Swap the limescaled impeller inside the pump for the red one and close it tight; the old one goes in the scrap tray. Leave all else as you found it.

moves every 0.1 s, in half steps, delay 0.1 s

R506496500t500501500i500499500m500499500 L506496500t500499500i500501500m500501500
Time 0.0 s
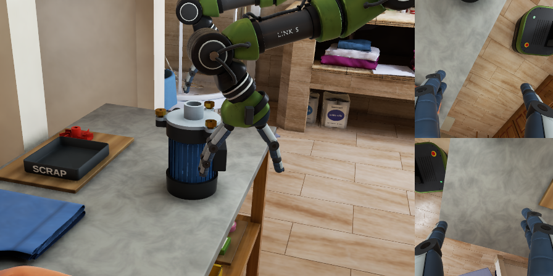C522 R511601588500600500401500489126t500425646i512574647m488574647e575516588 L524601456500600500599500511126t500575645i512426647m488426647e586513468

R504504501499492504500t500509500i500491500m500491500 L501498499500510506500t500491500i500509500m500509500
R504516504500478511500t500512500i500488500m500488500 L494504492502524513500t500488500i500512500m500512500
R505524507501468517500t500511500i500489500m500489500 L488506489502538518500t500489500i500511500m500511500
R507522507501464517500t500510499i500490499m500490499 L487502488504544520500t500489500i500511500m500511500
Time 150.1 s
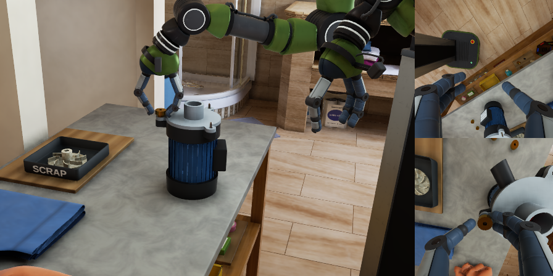C522 R479595518501600501600499500024t500479645i512520647m488520647e580549539 L566577458500600500415500447063t500541645i512461646m488460646e658547438

Rt500505500i500495500m500495500
R501498501t500505500i500495500m500499500
Rt500501500i500499500m500499500
Rt500506497i500495498m500494498
Rt500512495i500490496m500489496
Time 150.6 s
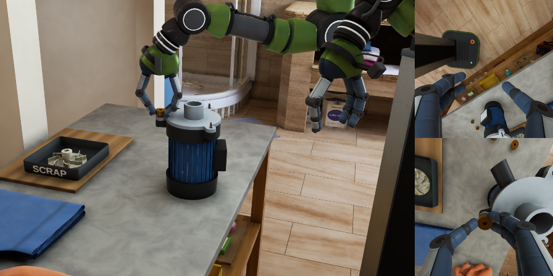C522 R479595518501600501600499500017t500483645i512516647m488518647e580549539 L566577458500600500415500447063t500541645i512461646m488460646e658547438

R501498501499504501500t500511495i500491496
R501498501499528501500i500491497
R503498503500556500500i500491497
R503498503500578500500t500511496m500489497
R503498503500586500500i500491497
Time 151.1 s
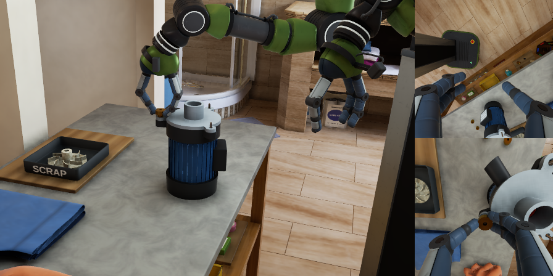C522 R479595518501600500597499476016t500483645i512515646m488517646e578549539 L566577458500600500415500447063t500541645i512461646m488460646e658547438

R503498503501588501500
R503498503501588501500t500512496
R503498503501588501500i500491497m500489496
R503498503500588500500i500490496
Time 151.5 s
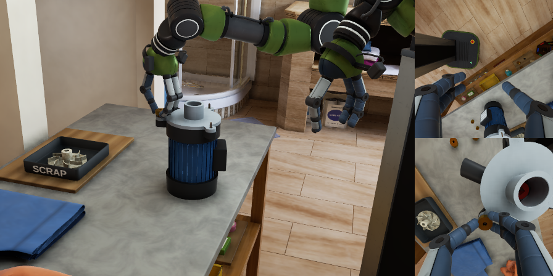C522 R480595519500600500573500431015t500484645i512515646m488517647e573549537 L566577458500600500415500447063t500541645i512461646m488460646e658547438

R503498503500588500500t500513495
R503498503501588499500
R503498503501588499500m500488496
R503498503501584499500t500514494i500489496m500487495
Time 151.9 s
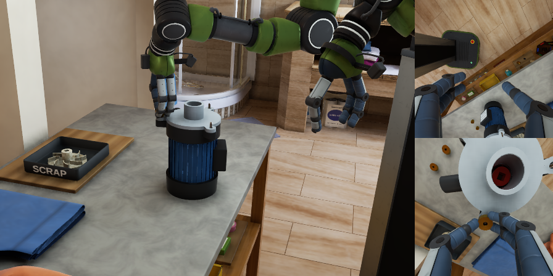C522 R480595519500600499530499405015t500484645i512515646m488517647e565548533 L566577458500600500415500447063t500541645i512461646m488460646e658547438

R503498503500560500500i500488496
hold
Ri500488495
hold
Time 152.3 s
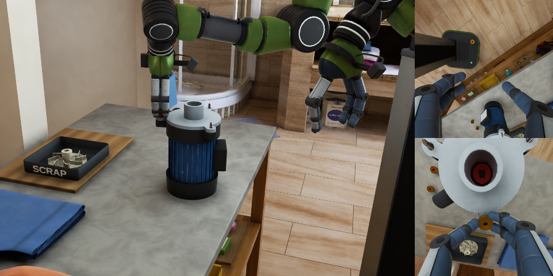C522 R480595519500600500504500400015t500484645i512515646m488517647e561547532 L566577458500600500415500447063t500541645i512461646m488460646e658547438

hold
Rt500510496i500491497m500490496
Rt500504499i500497499m500497499
Rt500499500i500501500m500501500
Rt500498500i500502500m500502500
Rt500497500i500503500m500502500
Rt500496500i500504500m500503500
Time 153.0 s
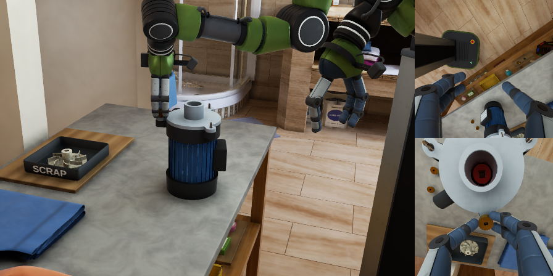C522 R480595519500600500504500400020t500482645i512518647m488520647e561547532 L566577458500600500415500447063t500541645i512461646m488460646e658547438

Rt500490500i500511499m500509499
Rm500510499
Ri500506500m500506500
Rt500497500m500502500
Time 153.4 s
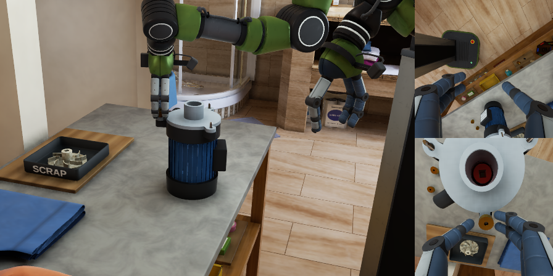C522 R480595519500600500504500400038t500473645i512528646m488529646e561547532 L566577458500600500415500447063t500541645i512461646m488460646e658547438

R503498500500494500500
R501498499500460500500m500499500
R501498499500422500500t500499501
R500498500500392500500
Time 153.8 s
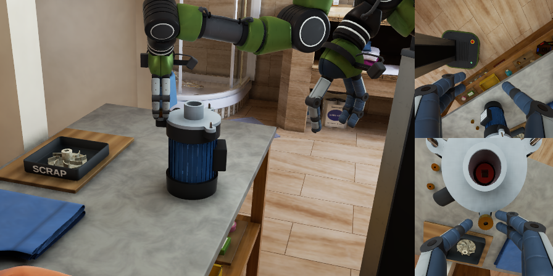C522 R480595519500600499522499402040t500472645i512528647m488528646e564547533 L566577458500600500415500447063t500541645i512461646m488460646e658547438

R501498501500380500500
R500498500499376501500
R501498499500382503500
R500498500500416503500
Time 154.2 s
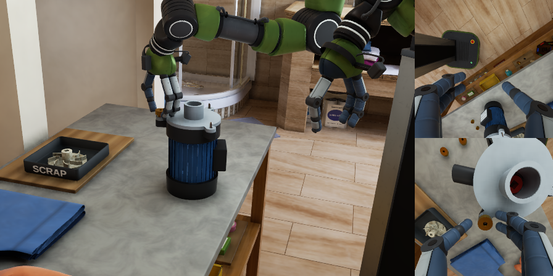C522 R480595519502600500580498439040t500471646i512528647m488528646e574549537 L566577458500600500415500447063t500541645i512461646m488460646e658547438

hold
hold
R503500500499496501500
hold
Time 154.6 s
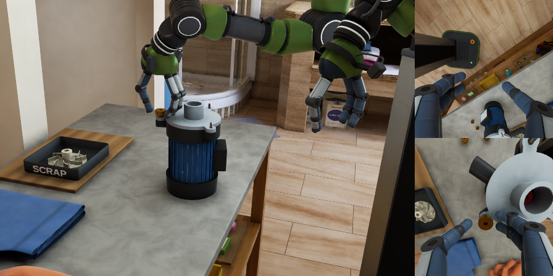C522 R479595519501600500590499456040t500471646i512528647m488528646e576549538 L566577458500600500415500447063t500541645i512461646m488460646e658547438

R503498500
hold
Rt500506500i500495500m500495500
hold
Rt500506500i500495500
